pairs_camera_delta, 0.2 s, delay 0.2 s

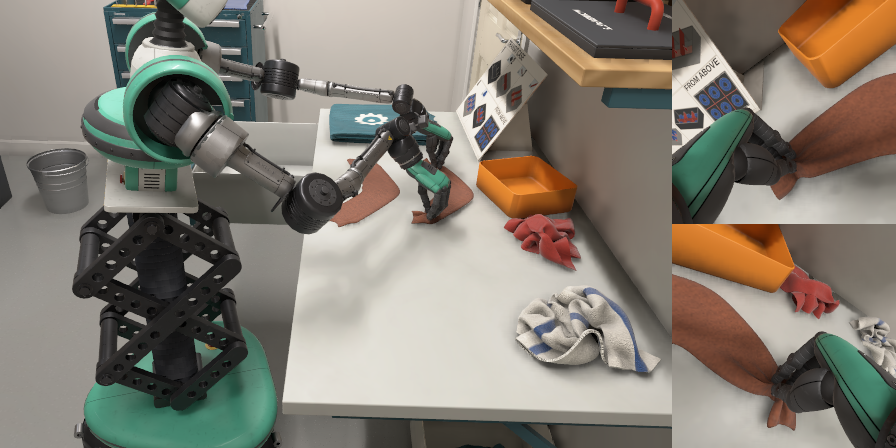R 233 -32 1428, 0 86 50, 93 18 -31, 0, tips 16 39 125, 22 52 126, 3 46 125, -12 47 122, -28 49 109. L 285 -170 1657, 2 85 53, -97 14 -20, 0, tips 15 -39 125, 22 -52 126, 3 -47 125, -12 -47 122, -28 -49 110. Base. Camera 1520, 2 -86 -51

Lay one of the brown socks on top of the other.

R: position x=-19 y=-68 z=-44 rotation rx=+0.1 ry=-0.4 rz=-0.4 thumb thumb_x=+5 thumb_y=+43 thumb_z=-27 index index_x=-4 index_y=-26 index_z=-14 middle middle_x=+3 middle_y=-11 middle_z=-7 little little_x=+0 little_y=+0 little_z=+0 | L: position x=-18 y=-69 z=-44 rotation rx=+0.0 ry=+0.1 rz=-0.1 grip=+1 thumb thumb_x=+7 thumb_y=-47 thumb_z=-29 index index_x=-3 index_y=+27 index_z=-14 middle middle_x=+2 middle_y=+12 middle_z=-7 ring ring_x=+0 ring_y=+0 ring_z=+0 little little_x=+0 little_y=+0 little_z=+0 | base forward=+0 left=+0 turn_left=+0.0
